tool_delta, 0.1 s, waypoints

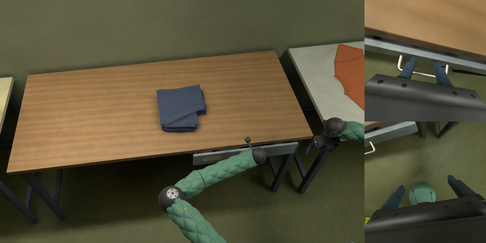R 657 1384 848, 0 100 0, 99 0 14, 110. L 336 1572 959, -8 82 57, 99 1 13, 47. Base. Camera 1656, -1 80 60, 100 2 0

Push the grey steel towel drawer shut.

R500500500499499499501 L507500504500500499499 B499500500
